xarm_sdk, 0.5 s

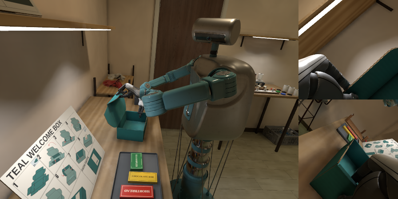R 426 -123 47, 15 21 -97, 0 98 21, 2, tips 15 35 124, 16 58 125, 7 45 62. L 552 7 241, 82 -2 -57, -57 1 -82, 0, tips 15 -38 124, 16 -54 126, 7 -44 63. Base. Camera 325 945 611, 4 -93 -38, -99 -7 7
right.set_servo_cartesian([426.2, -122.5, 47.4, 167.6, 8.4, 178.3])
right.set_gripper_position(16)
right.move_thumb(15.1, 34.8, 123.9)
right.move_index(16.0, 57.9, 125.1)
right.move_middle(6.7, 45.4, 62.2)
left.set_servo_cartesian([551.6, 6.8, 240.6, -124.7, 0.0, -91.4])
left.set_gripper_position(0)
left.move_thumb(15.1, -38.4, 124.0)
left.move_index(16.4, -53.8, 126.2)
left.move_middle(6.7, -44.2, 62.8)
base.move(0.0, 0.0, 0.0)

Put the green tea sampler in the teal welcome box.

right.set_servo_cartesian([426.5, -123.4, 73.7, 167.9, 8.0, 178.4])
right.set_gripper_position(228)
right.move_thumb(15.0, 19.5, 123.8)
right.move_index(15.1, 75.7, 124.7)
right.move_middle(6.8, 43.8, 70.4)
left.set_servo_cartesian([504.4, 26.9, 269.9, -134.6, -0.2, -91.9])
left.set_gripper_position(239)
left.move_thumb(15.1, -17.7, 123.9)
left.move_index(14.6, -75.4, 124.0)
left.move_middle(6.3, -43.1, 70.8)
